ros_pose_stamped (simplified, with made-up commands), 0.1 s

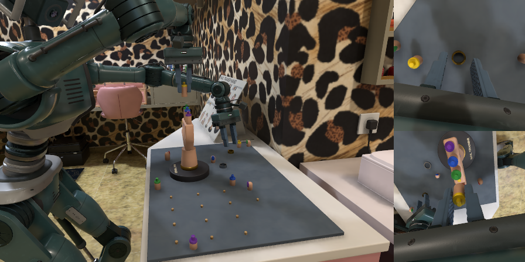R 438 -17 285, 0 -1 -100, -100 0 0, 17. L 623 106 52, 13 -22 -97, -87 -50 0, 37. Base. Camera 355 -815 386, 14 95 -29, 99 -16 -3
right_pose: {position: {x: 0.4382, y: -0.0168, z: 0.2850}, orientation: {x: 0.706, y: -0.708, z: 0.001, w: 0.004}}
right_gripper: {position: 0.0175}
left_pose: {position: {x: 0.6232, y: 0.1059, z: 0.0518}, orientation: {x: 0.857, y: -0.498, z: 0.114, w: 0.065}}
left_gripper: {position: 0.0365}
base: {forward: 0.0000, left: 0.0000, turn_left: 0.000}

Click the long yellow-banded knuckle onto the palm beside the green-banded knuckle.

right_pose: {position: {x: 0.4413, y: -0.0030, z: 0.2670}, orientation: {x: 0.706, y: -0.708, z: 0.001, w: -0.001}}
right_gripper: {position: 0.0000}
left_pose: {position: {x: 0.6232, y: 0.1055, z: 0.0518}, orientation: {x: 0.857, y: -0.498, z: 0.114, w: 0.064}}
